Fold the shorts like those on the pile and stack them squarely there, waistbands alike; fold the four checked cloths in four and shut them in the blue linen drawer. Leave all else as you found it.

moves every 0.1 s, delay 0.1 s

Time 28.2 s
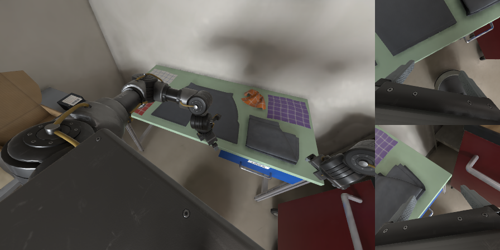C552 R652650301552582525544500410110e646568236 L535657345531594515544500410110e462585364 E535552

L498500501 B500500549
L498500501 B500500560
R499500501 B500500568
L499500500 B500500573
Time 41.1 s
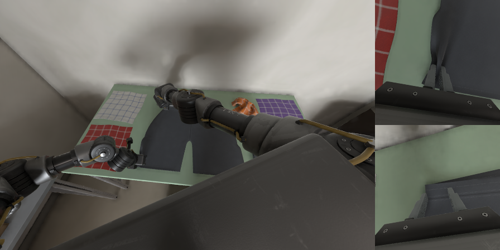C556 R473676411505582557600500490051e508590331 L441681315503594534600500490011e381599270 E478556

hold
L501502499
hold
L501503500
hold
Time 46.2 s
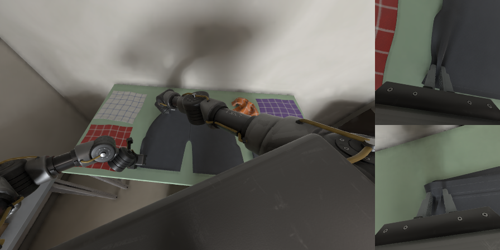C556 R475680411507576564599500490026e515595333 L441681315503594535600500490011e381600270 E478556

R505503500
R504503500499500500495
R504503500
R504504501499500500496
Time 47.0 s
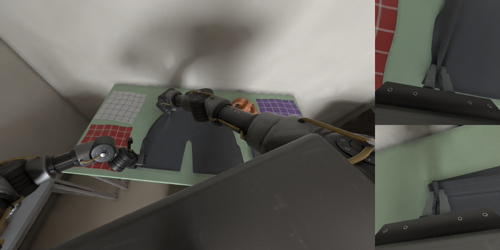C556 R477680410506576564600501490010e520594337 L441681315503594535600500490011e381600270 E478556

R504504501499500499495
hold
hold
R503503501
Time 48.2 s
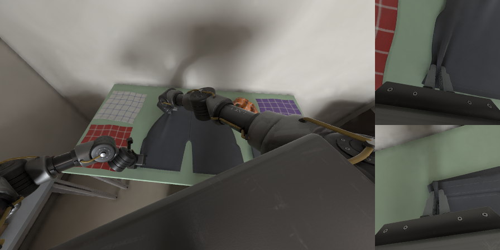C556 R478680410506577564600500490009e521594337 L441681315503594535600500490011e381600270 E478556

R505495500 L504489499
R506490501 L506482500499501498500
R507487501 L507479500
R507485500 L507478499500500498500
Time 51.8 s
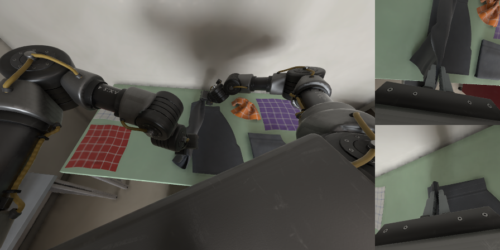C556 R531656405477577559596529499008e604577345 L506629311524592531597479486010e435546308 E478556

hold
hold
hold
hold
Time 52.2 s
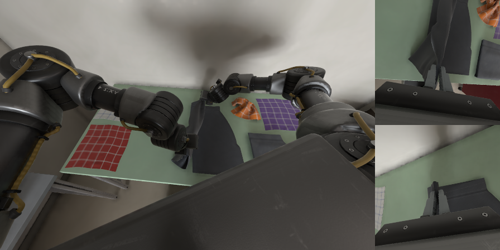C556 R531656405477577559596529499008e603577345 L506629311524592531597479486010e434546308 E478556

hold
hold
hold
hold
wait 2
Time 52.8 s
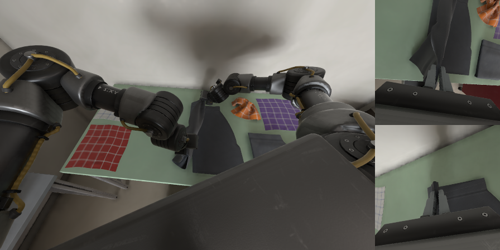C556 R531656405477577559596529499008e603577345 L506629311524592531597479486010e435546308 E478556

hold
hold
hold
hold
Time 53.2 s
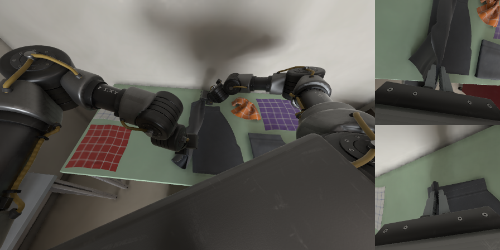C556 R531656405477577559596529499008e603577345 L506629311524592531597479486010e435546308 E478556

hold
hold
hold
hold
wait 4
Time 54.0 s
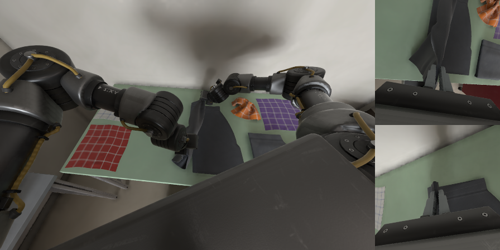C556 R531656405477577559596529499008e603577345 L506629311524592531597479486010e435546308 E478556

hold
hold
R505503499500499501500 L504504499499500501500
R511507499501499502500 L509509499
R516510498501499504500 L513514499498500502500
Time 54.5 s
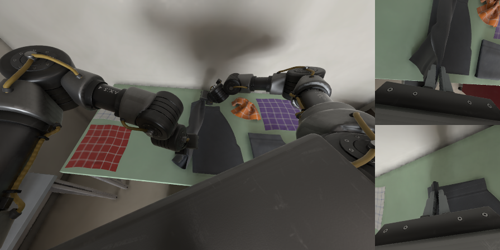C556 R531656405476577559596529500008e604578344 L506629311524592531597479486010e435546308 E478556

R518511498501499505500 L515516499497499502500
R518513498501498505500e517502489 L515519499497499502500
R517514498501498505500 L514520499497500502500
R515515498501498505500 L513522499497500502500
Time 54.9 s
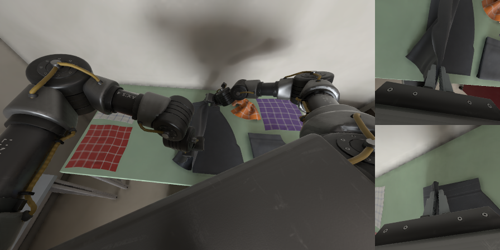C556 R537661404471575559594535502008e610579340 L511636311521594527598481488010e442551309 E478556

R514516498501498504500 L512524499497500502500
R513516499501499503500 L512525499497500502500
R512516499501499503500 L511524500497500502500
R509515499501499503500 L509523500498500502500
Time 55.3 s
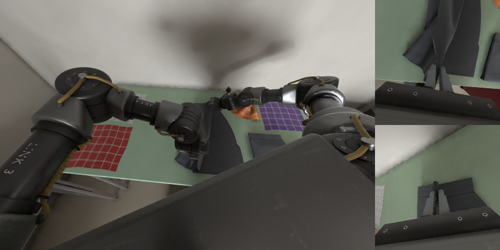C556 R544668404465573559591540504008e615583336 L517646311518596523598484489010e450560308 E478556

R508514499 L507522500498500502500e510520497
R506511499501500502500 L505519500498500501500e506524496
R504510499500500502500 L504516499498500501500e502525496
R502506500 L502510499
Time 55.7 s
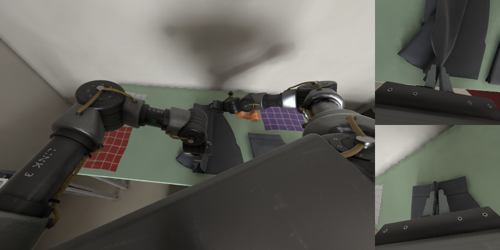C556 R547673403463571559590543505008e615585335 L520654311516597520598486489010e453566307 E478556

hold
L500500500
hold
hold
hold
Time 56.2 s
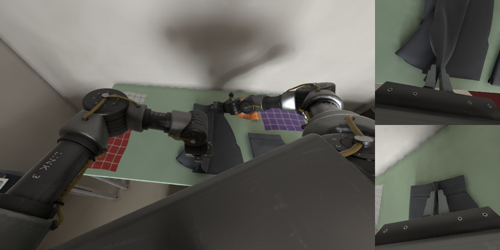C556 R547675403462571559590544505006e615586334 L521657311515597519598486489010e453570307 E478556

hold
R501500500
R502501500
R504501499
R504501499500500500503
R504500500
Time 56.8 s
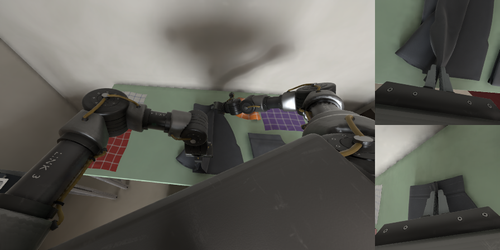C556 R548675403462571559590544505006e616586334 L521656311515597519598486489010e453570307 E478556

R504500500500500500510
R505499500
R505499499500500500508
R505498499
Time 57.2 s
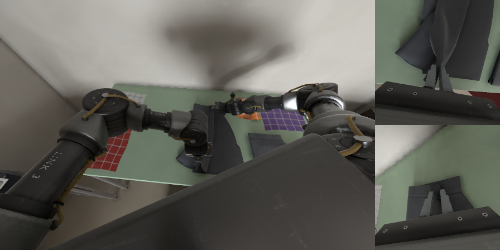C556 R550675403462571559590544505023e617585333 L520657311515597519598486489010e453570307 E478556

R505498499500500500508
R505498499
R505498499500500500505
R506497499
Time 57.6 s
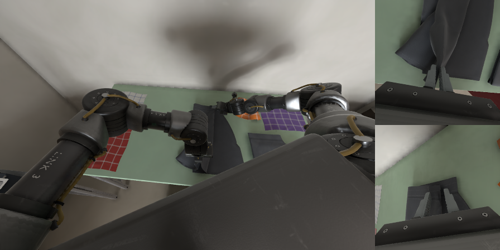C556 R552674403462571559590544505037e619584332 L520657311515597519598486489010e453570307 E478556

R507496499500500500503
R508494499
R509493499
R510491499
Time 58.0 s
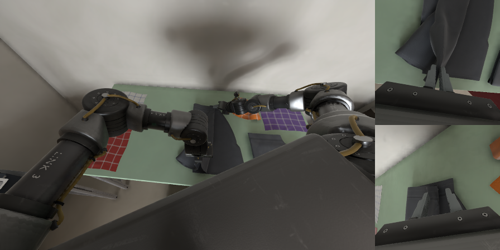C556 R555673402462571559590544505040e620583332 L520657311515597519598486489010e453570307 E478556

R511490499500499500505
R512488499
R512488499500500500500
R508491499
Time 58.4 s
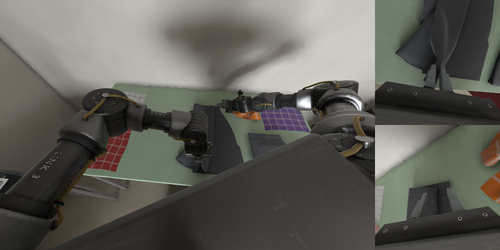C556 R560669402461571559590544506045e624580330 L520657311515597519598486489010e453570307 E478556

hold
hold
R500500500
hold
hold
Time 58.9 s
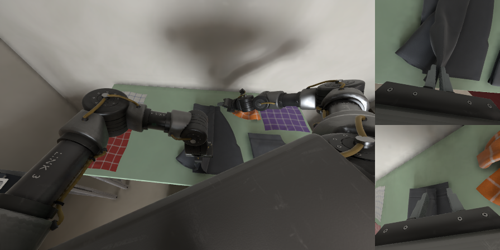C556 R561667402462571559590544505045e626578329 L520657311515597519598486489010e453570307 E478556

hold
R500500499
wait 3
R497491495500497497497
R492482490499493494500
R487475486498490491495
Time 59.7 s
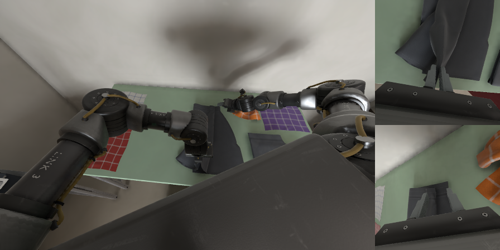C556 R561667401462571559590543506044e626578328 L520657311515597519598486489010e453570306 E478556

R483475484497488489491
R481479484496487488500
R478483485496486487496
R476488485496485486500e481487520
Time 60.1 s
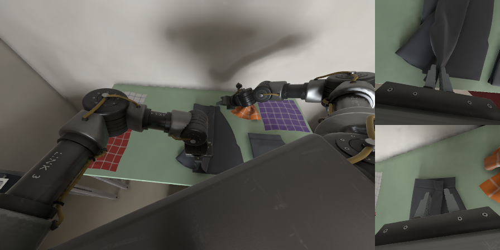C556 R555657395464578551593531519033e627572330 L520656311515597519598486489010e453570307 E478556

R473490486496485486496
R472493487496485486500
R470494488496485486497
R470496489496486487500
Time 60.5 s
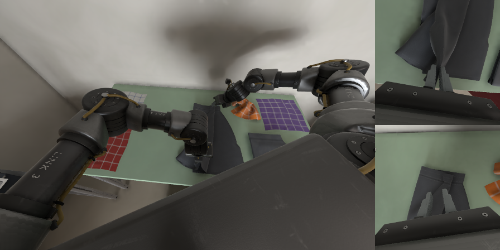C556 R544653389471588539591513539022e615566341 L520656311515597519599486489010e453570307 E478556

R472497492496488488500
R475499493496489490500
R478499495497491492500
R487500497499494495500
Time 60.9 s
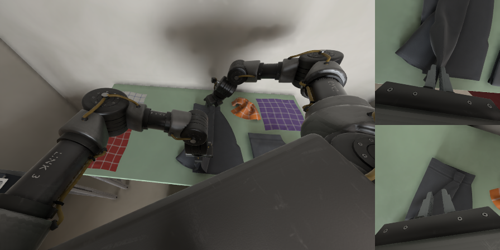C556 R534652386478593531585503552022e604565347 L521656311515597519598486489010e453570307 E478556

R494499499500498497497
R500500500500500499500
hold
hold
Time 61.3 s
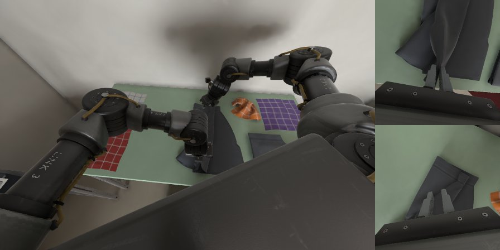C556 R531652386481594529583499556019e599564350 L520656311515597519598486489010e453570307 E478556

hold
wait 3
L499500500
R501500499 B500500498
R502500499 B500500497
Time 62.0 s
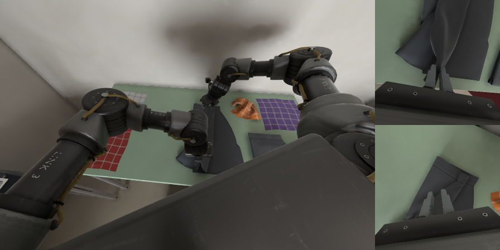C556 R531652386481594529583500556019e599564349 L520656311515597519598486489010e453570307 E478556

R503500499500501500500 L499500500 B500500495
R504499499 L498500500500499500500 B500500494
R505499499 L497500500 B500500492
R504499499 L496499500500499500500 B500500491
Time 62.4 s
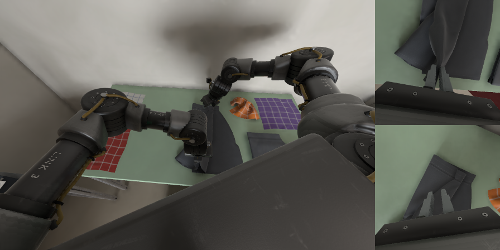C556 R532652385481594529583500556019e600564349 L520656311515597519599486490010e452570307 E478556

R504500499500501500500 L496499500500499500500 B500500490
R503500499 L495500500500498500500 B500500489
R503500499 L493500501500498500500 B500500488
R503500499 L492500501500498500500 B500500486
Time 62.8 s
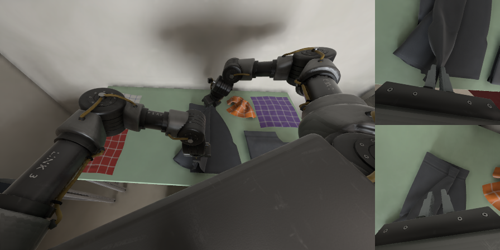C556 R534652385481594529584500555019e601564349 L518656311515597520599486492010e451570307 E478556

R503500500 L491500501500497500500 B500500485
R503500500500501500500 L492500500500497500500 B500500484
R503500499 L491500500500497500500 B500500484
R503500499 L489499500500497500500 B500500482
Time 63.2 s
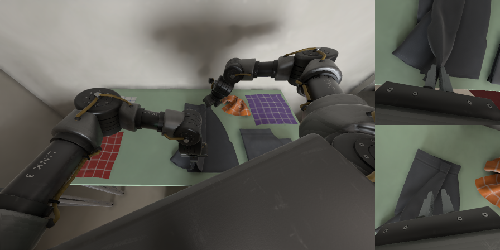C556 R535652385482594529584500554019e603564348 L514656311514597520599486496010e448570307 E478556

R503499499 L488499500500496500500 B500500481
R503499499 L488500500500496500500 B500500480
R503499499500501500500 L488500500500496500500 B500500480
R502500500 L487500500500496500500 B500500479
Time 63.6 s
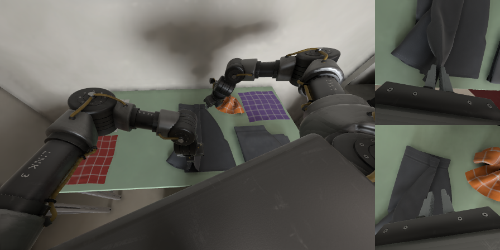C556 R536652385482594529584500554019e603564348 L510656312513597521599486501010e444570307 E478556

R502500500 L486500500500496500500 B500500478
L485500500500495500500 B500500478
R502500499 L485500499500495500500 B500500477
L485500499500495500500 B500500477
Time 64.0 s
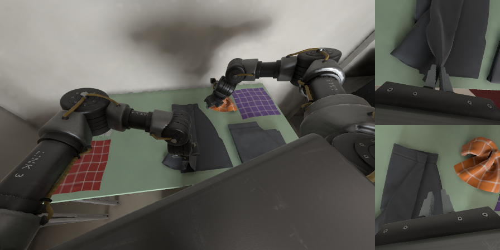C556 R537652385482594529585500553019e604564347 L504656311512597522599486508010e439570307 E478556

R502500499 L485500498500495501500 B500500476
L484500498500495501500 B500500475
R502500500500501500500 L484500498500495500500 B500500475
L483500498500495500500 B500500475
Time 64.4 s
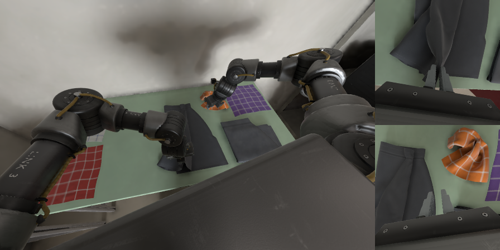C556 R538652385482594529585500553019e605564347 L498656311510597523598486514010e435570307 E478556

L483500498500495500500 B500500475
R500499499 L483500497500495500500 B500500475
L483500497500495500500 B500500475
L484499496500495500500 B500500475
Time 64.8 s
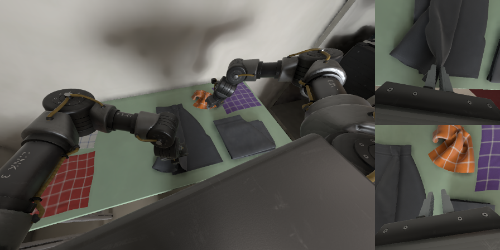C556 R538652385482594529585500553019e604564348 L492656310509597523597486520010e430570306 E478556

L483499496500494500500 B500500475
L483500495500494500500 B500500475
R499500500 L483500496500494500500 B500500476
L484500495500495500500 B500500476
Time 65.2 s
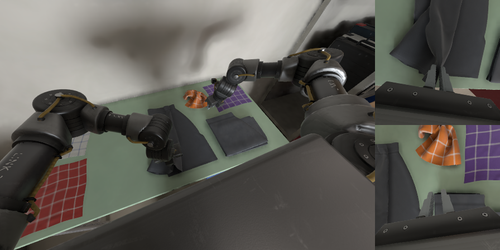C556 R538652385482594529585500553019e604564348 L485656308507597524595486528010e425570305 E478556

R499500500 L485500495500495500500 B500500476
R499500500 L485500494500495501500 B500500477
L485500495500495501500 B500500478
R498500500500499500500 L485500495500495500500 B500500478
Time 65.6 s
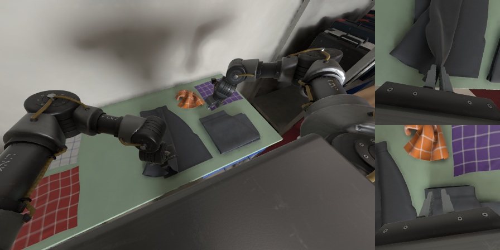C556 R538652385482594529585500553019e604564348 L480656306505597525593486534010e421570304 E478556

L485500495499495500500 B500500479
R498499500 L486500494499495500500 B500500479
R498499500 L486500494500495500500 B500500480
R497499500 L487500494500496500500 B500500481
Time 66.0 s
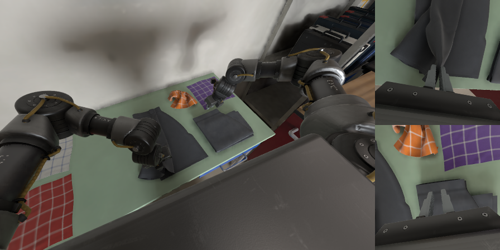C556 R537652385482594529585500553019e603564348 L474656304504597524590487541010e417570303 E478556

R497500500 L488500494500496500500 B500500483
R497500501500499500500 L488500494500496500500 B500500484
R497500501 L488500494500496500500 B500500484
R497500500 L490500494500496500500 B500500485
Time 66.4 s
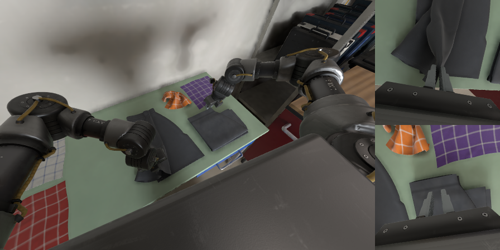C556 R536652385482594529584500554019e603564348 L469656302502597525588486546010e413570302 E478556

R498500500 L491500495500496500500 B500500486
R497500500 L491500495500497500500 B500500488
R497499501 L491500495500497500500 B500500489
R496499501500499500500 L492500495500497500500 B500500490
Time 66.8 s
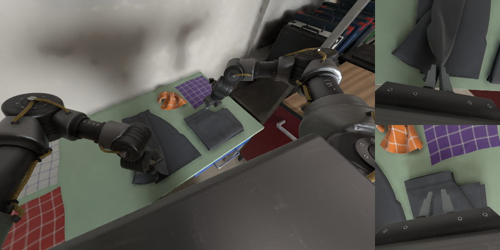C556 R535652385482594529584500554019e602565348 L465656300501597525586486550010e411570302 E478556

R496499500 L493500496 B500500491
R496500500 L494500497500498501500 B500500492
R496500500500499500500 L495500497500498500500 B500500494
R496500500 L496499497500498500500 B500500495
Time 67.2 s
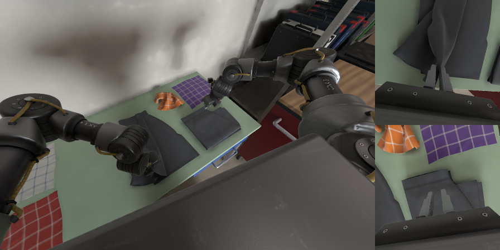C556 R533652385481594529584500555019e601565349 L463656299500597525584487553010e410570301 E478556

R496500500 L496500497
R496500501 L496500498500499500500 B500500498
R496500501500499500500 L497500498500499500500
R496500500
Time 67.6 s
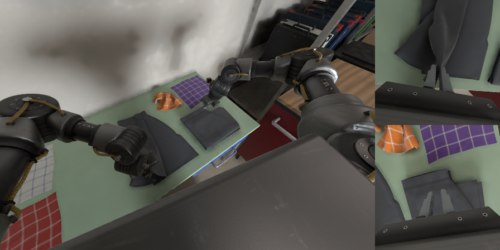C556 R532652386481594529583500556019e600565349 L461656298500597525583486554010e409570301 E478556

R497500500 L499500499
hold
hold
hold
L506500503e507494504
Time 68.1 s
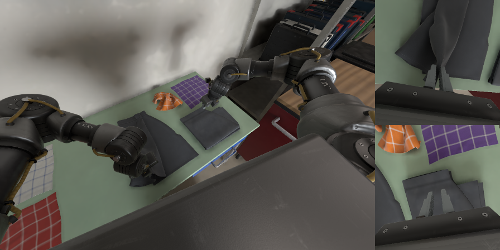C556 R531652386481594528583500556019e599565349 L461656297500597525583486555010e409570301 E478556

L513500507501500499500e514487508
L518500510501500498500e519484508
L521501511501500498500e521484509
L522502512501500498500e521487508
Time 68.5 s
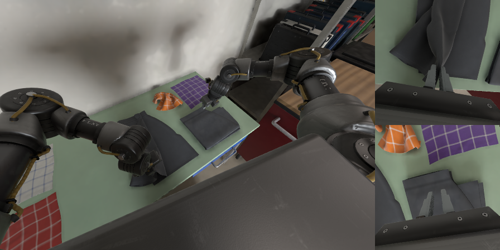C556 R531652386481594528583500556019e599565349 L465657300501597526582485555010e413566303 E478556

L523503512502501498500e519494507
L524504513502501497500e516500504
L526505514502500497500e516506503
L526507515
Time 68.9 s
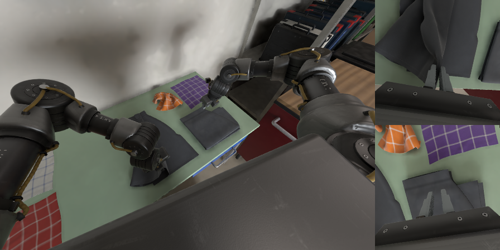C556 R531652386481594528583500556019e599565349 L475658305504596528582481554010e423563306 E478556

L527509515501500499500
L526512514
L525514514
L524516513
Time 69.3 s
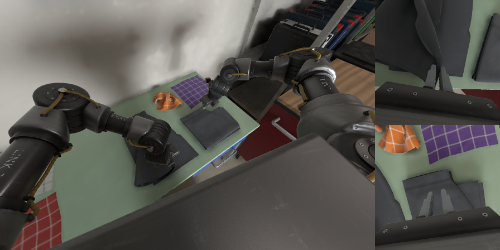C556 R531652386481594528583500556019e599565349 L484661311505596528582480554010e429567307 E478556

L523517512
L521517511500500500500
L519516510500500501500e517518497
L517515509499500501500e514522495
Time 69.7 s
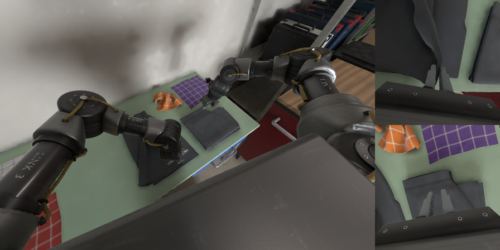C556 R531652386481594528583500556019e599565349 L493668315505596528582480554010e437573307 E478556

L515515508499500501500
L512514508
L511512506500500501500e511514496
L506507503e506512496
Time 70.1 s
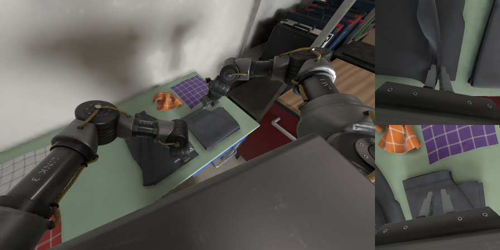C556 R531652386481594528583500556019e599565349 L499674319503596527582482554010e443580305 E478556

L503503501
hold
hold
hold
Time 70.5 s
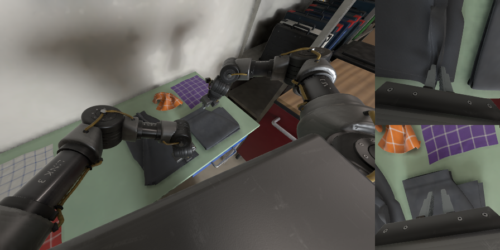C556 R531652386481594528583500556019e599565349 L501676320502596527582483554010e444583304 E478556

hold
hold
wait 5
L501500500500500500506
L502501501500500500510
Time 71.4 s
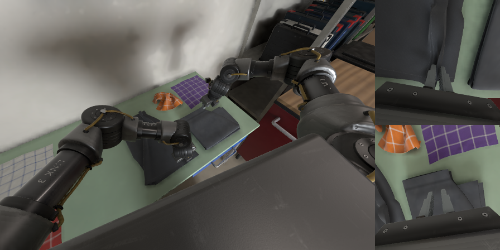C556 R531652386481594528583500556019e599565349 L501676320502596527582483554010e444583304 E478556

L502501501500500500503
L502501502500500500510
L502500502
L503500501500500500517
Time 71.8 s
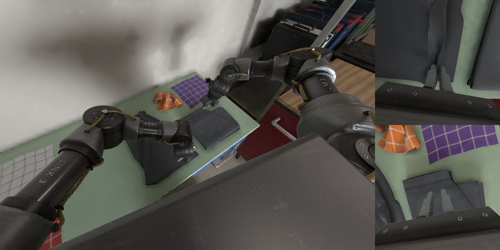C556 R531652386481594528583500556019e599565349 L502677321502596527582483554010e445583304 E478556

L503500501
L502500501500500500509
L501500501
R500500500500500500503 L501499501500500500504
